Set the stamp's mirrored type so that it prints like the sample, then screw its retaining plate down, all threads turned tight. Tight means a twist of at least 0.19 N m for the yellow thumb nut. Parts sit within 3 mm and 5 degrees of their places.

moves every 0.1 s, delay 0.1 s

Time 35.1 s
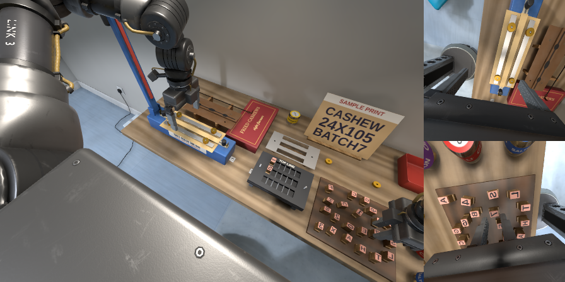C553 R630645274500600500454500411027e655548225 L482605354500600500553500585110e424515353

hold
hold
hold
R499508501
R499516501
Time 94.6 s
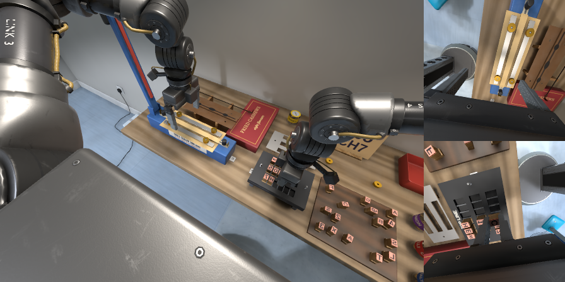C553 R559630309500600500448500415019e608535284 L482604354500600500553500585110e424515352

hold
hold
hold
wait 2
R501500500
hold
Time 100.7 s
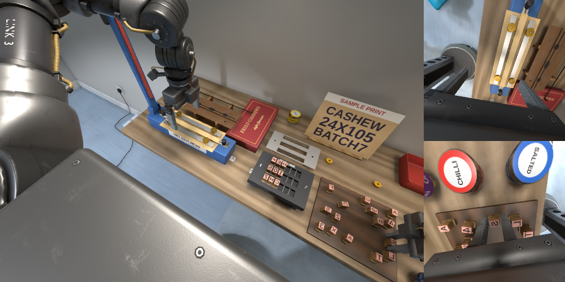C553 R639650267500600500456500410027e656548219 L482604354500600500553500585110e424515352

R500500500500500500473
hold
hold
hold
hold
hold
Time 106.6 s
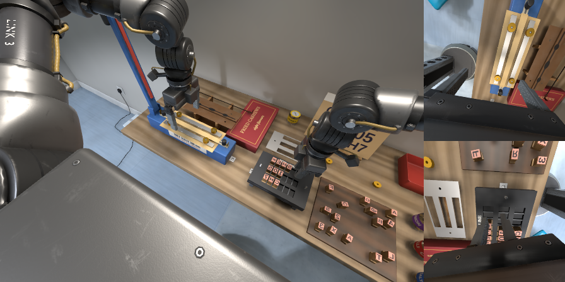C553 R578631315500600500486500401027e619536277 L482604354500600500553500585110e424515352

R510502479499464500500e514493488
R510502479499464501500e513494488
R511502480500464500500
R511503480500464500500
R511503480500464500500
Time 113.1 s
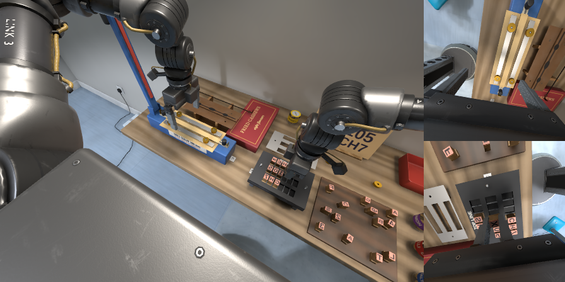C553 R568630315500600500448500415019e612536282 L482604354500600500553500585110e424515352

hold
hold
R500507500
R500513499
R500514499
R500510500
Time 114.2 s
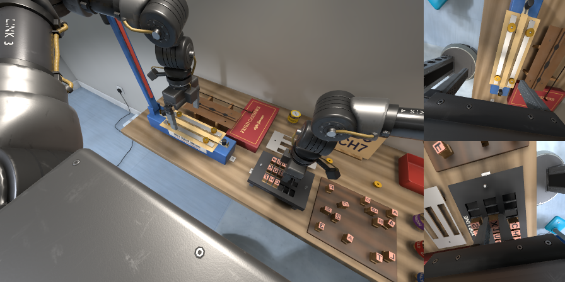C553 R568637315500600500448500415019e612541282 L482604354500600500553500585110e424515352

R500504499
hold
hold
hold
R500500500500500500510
R500500500500500500508
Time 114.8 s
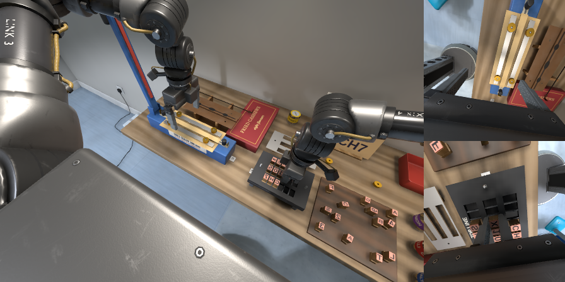C553 R568638315500600500448500415024e612542283 L482604354500600500553500585110e424515352

hold
hold
R500497499
R500490499
R504484496
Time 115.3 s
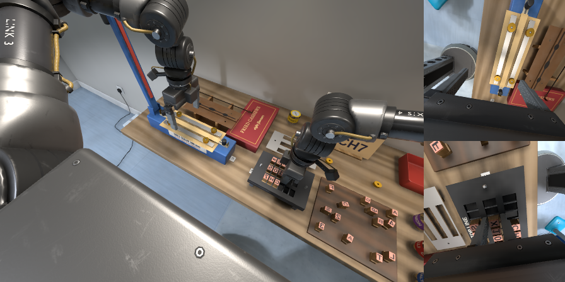C553 R568636315500600500448500415027e612541282 L482604354500600500553500585110e424515352

R511481489
R520485479
R529495470e531491476
R535503464
R537507462
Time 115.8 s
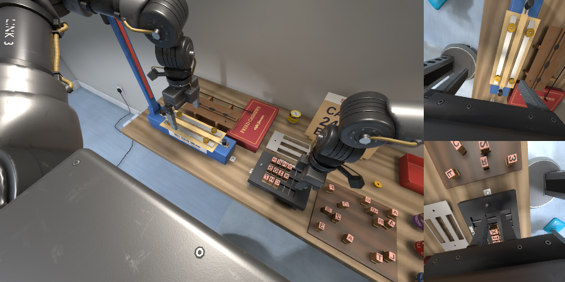C553 R579631303500600501448501415027e625536273 L482604354500600500553500585110e424515352

R536508463
R536509463
R535510463e530505463
R535511462e528505461
R535511463
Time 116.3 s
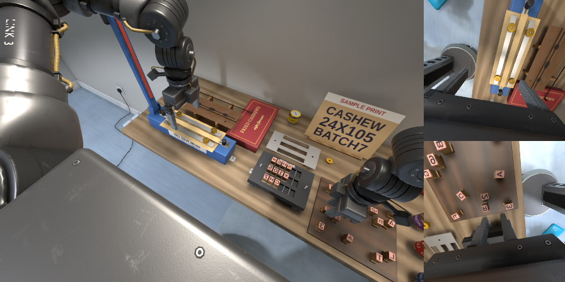C553 R599637282500600500448500415027e642539253 L482604354500600500553500585110e424515352

R536511463
R536511463
R535511463
R532510466
R529509470e512503458
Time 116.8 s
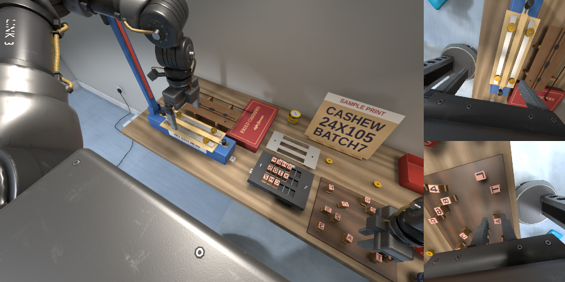C553 R617643264500600500448500415027e654544228 L482604354500600500553500585110e424515352

R522506477
R515504484
R509503491
hold
hold
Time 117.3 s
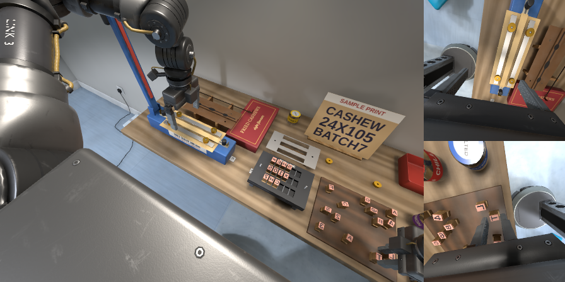C553 R623645258500600500448500415027e656545217 L482604354500600500553500585110e424515352

hold
hold
R500508500
R500516500499499500500
R500515500
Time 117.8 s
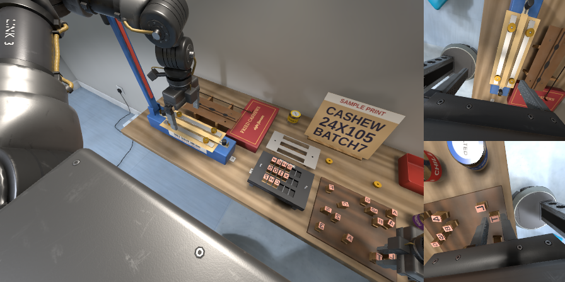C553 R623648258500600500448500414027e656547218 L482604354500600500553500585110e424515352

R500509500500500500500
R500504500
R500501499
hold
R500500500500500500473
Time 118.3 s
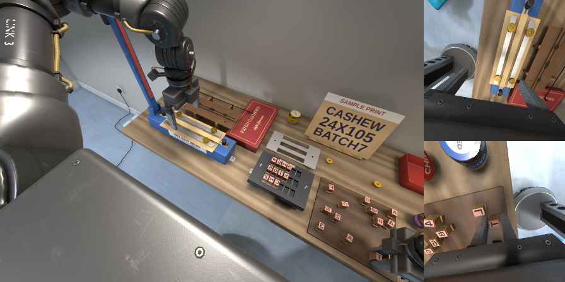C553 R623650258500600500448500414027e656549218 L482604354500600500553500585110e424515352

hold
hold
hold
hold
hold
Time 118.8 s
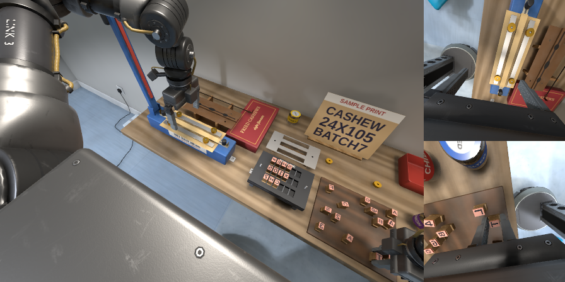C553 R623650258500600500448500414020e656549218 L482604354500600500553500585110e424515352

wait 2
R500499500
R500497500
R500494500
R500485500
R500475500
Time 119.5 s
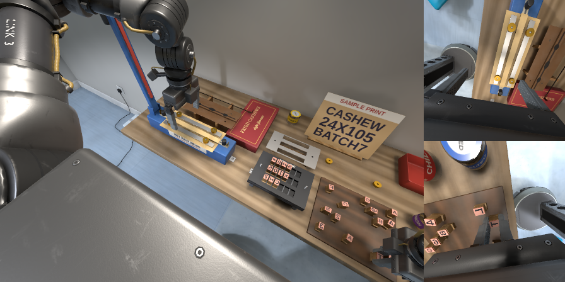C553 R623647258500600500448500414019e656547218 L482604354500600500553500585110e424515352

R497464502
R492459506e498472503
R480464515e493473523
R469475525e488479542
R462488532e484487553
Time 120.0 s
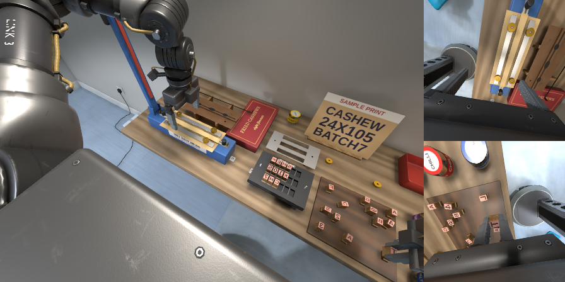C553 R616630264500600500448500414019e654535226 L482604354500600500553500585110e424515353

R459497534e480494556
R458500534e475498557
R458501533e473499554
R458501533
R458501533
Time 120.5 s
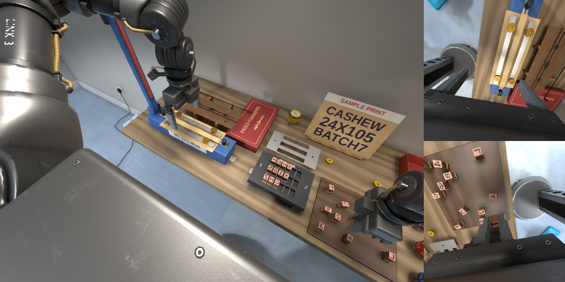C553 R596629279500600499448500414019e641533254 L482604354500600500553500585110e424515352

R458501534
R458501535
R458501534e463501538
R459501532e462499534
R464500528
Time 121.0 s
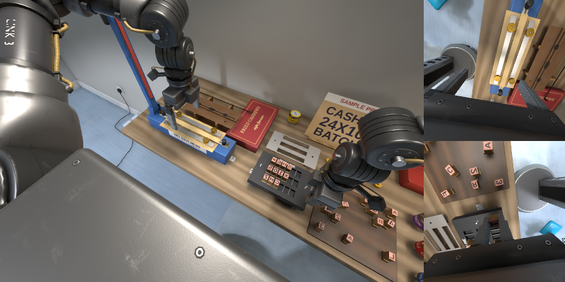C553 R575630297500600499448499414019e621534275 L482604354500600500553500585110e424515352

R471500523
R480500516
R488500511
R495500505
R498500501
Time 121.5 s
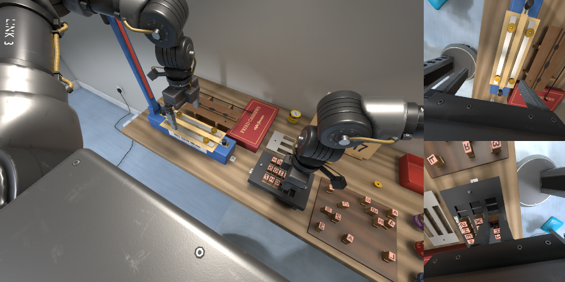C553 R563630306500600500448500414019e612535282 L482604354500600500553500585110e424515352

hold
hold
hold
R501506500
R501512500500501500500
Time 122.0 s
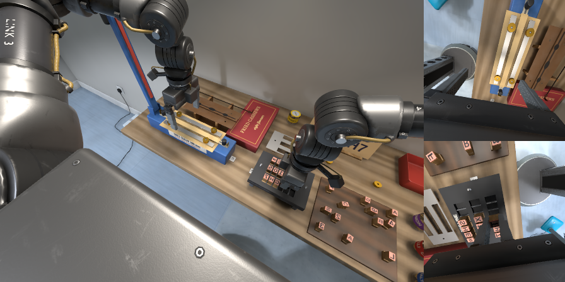C553 R563631307500600500448500414019e612536282 L482604354500600500553500585110e424515352

R501514500
R500512500
R500508500
R500506499
R500505499
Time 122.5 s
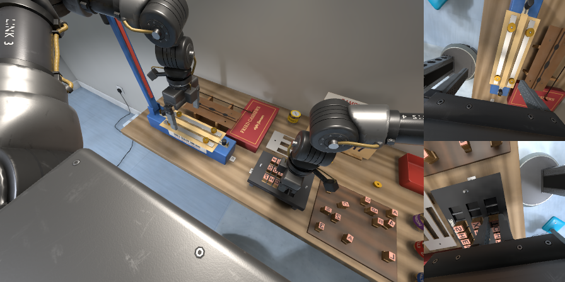C553 R563636306500600500448500415019e611540283 L482604354500600500553500585110e424515352

R500504500
R500504500
R500503500
R500502500
hold
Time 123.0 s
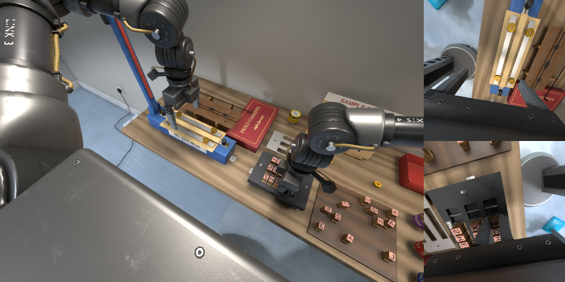C553 R563638307500600500448500415019e611542283 L482604354500600500553500585110e424515352

hold
hold
R500500499500500500510
R500500499500500500508
hold
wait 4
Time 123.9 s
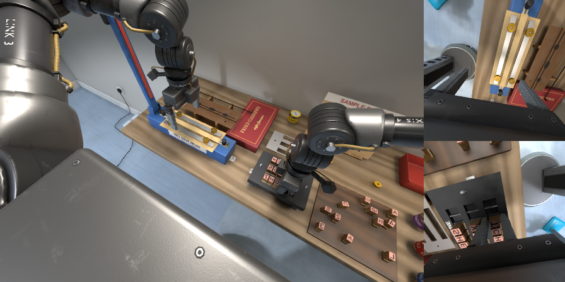C553 R563638306500600500448500415027e611542283 L482604354500600500553500585110e424515352

hold
R500496500
R500489500
R506484499
R516481497
R529486494e522485483
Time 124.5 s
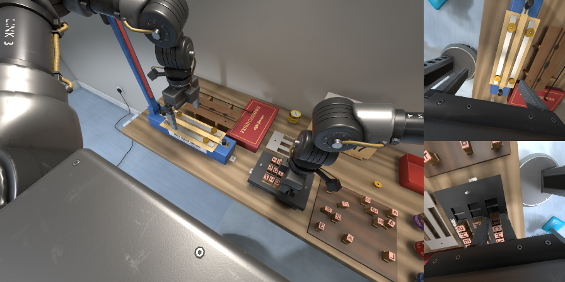C553 R567631306500600500447500415027e614537281 L482604354500600500553500585110e424515352

R542495491
R550503490
R552506489
R552507489
R551508489e529502469
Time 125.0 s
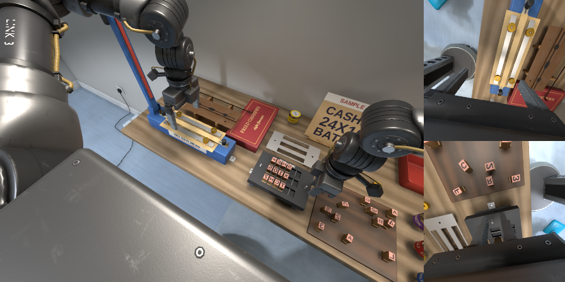C553 R592634301500600500448500415027e631536266 L482604354500600500553500585110e424515352

R551508489e525502470
R551508490e524502469
R551509490e522504470
R552509490e519505472
R552509490e517505473
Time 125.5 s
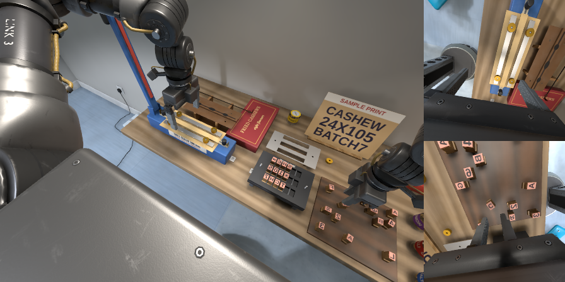C553 R617638296500600500448499415027e643538251 L482604354500600500553500585110e424515352

R552510489e515506474
R551510489e512504477
R551509489
R548508490
R541507492
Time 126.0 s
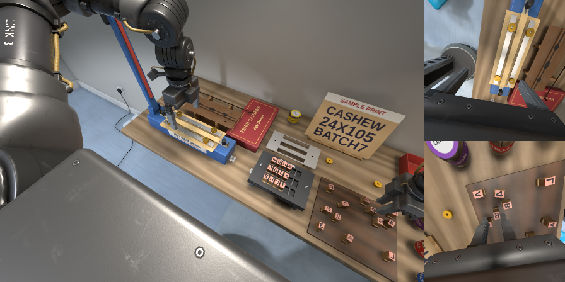C553 R645643290500600500448499415027e650541239 L482604354500600500553500585110e424515352

R532506494
R522503496
R513502497
hold
R501500500
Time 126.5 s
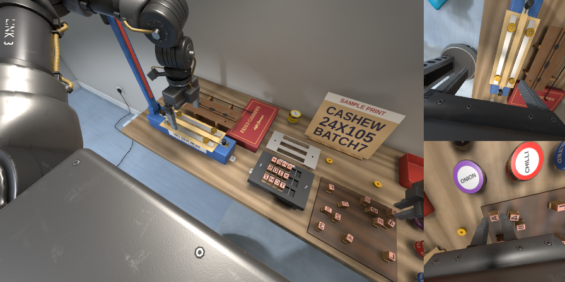C553 R654644289500600500448500415027e651542236 L482604354500600500553500585110e424515352

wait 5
R499499499
hold
R500500500
hold
hold
R499508500
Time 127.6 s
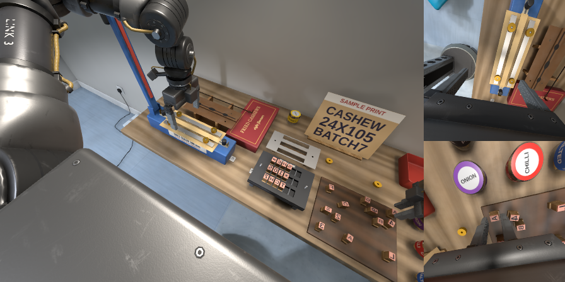C553 R654644289500600500448500415027e651542237 L482604354500600500553500585110e424515352

R499516500
R500516500
R501510500
hold
hold
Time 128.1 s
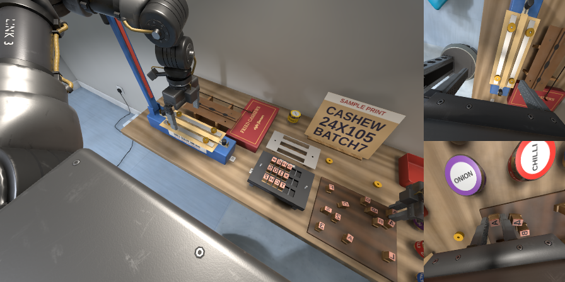C553 R653650289500600500448500415027e650546238 L482604354500600500553500585110e424515352

hold
R500500500500500500473
R500500500
hold
hold
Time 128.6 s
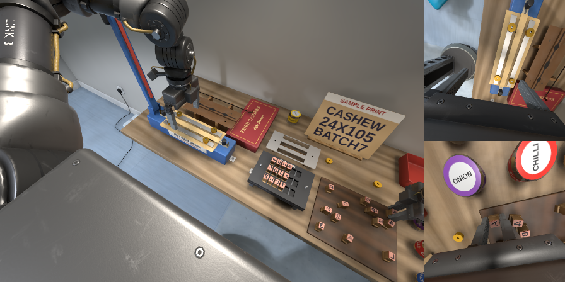C553 R653650289500600500448500415020e650546238 L482604354500600500553500585110e424515352

hold
hold
R500499500
R500496500
R500489500
R500479499
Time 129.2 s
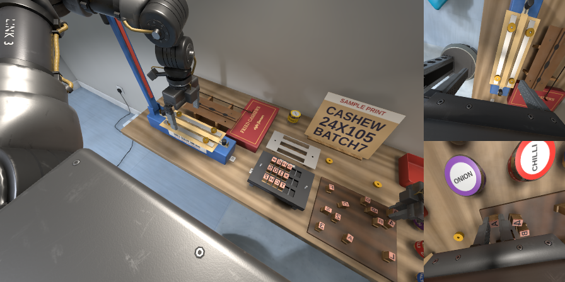C553 R653648289500600500448500415019e651545237 L482604354500600500553500585110e424515352

R497468501
R492458503
R482459508
R466470514
R454483520
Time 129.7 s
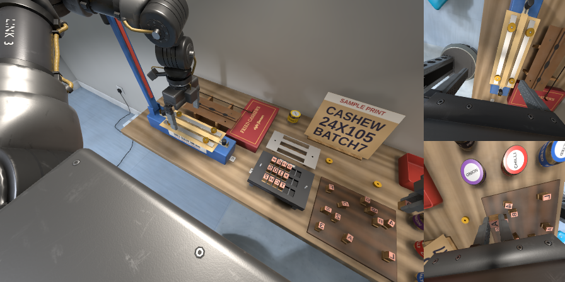C553 R643629293500600500448500415019e650535237 L482604354500600500553500585110e424515353

R449494523e487495528
R448500523e484497532
R447501523
R447501522
R448501522
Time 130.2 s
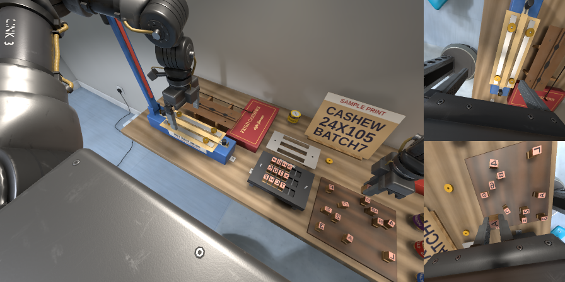C553 R616629304500600499448500415019e641534253 L482604354500600500553500585110e424515352

R448501522
R447501522e472501535
R448501522e469501535
R448501523e468502533
R452501521e469503529
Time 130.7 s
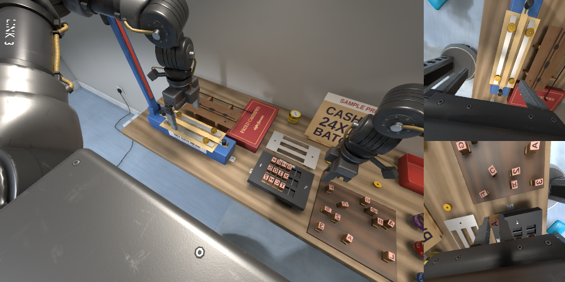C553 R589630316500600500448500415019e626536271 L482604354500600500553500585110e424515352

R459500518e470502525
R469500513
R479501508
R489501504
R496500502
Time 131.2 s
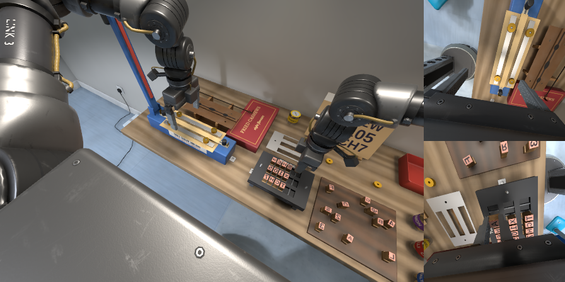C553 R577630321500600499448500415019e615537280 L482604354500600500553500585110e424515352

hold
hold
hold
R500506500
R500512500
R500513499
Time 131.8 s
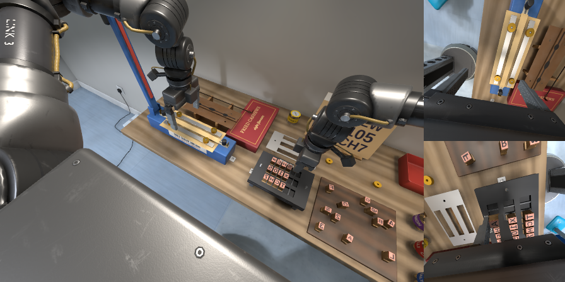C553 R577633321500600500448500415019e615539281 L482604354500600500553500585110e424515352

R500511499
R500508500
R500506500501500500500
R500505500
R500505499
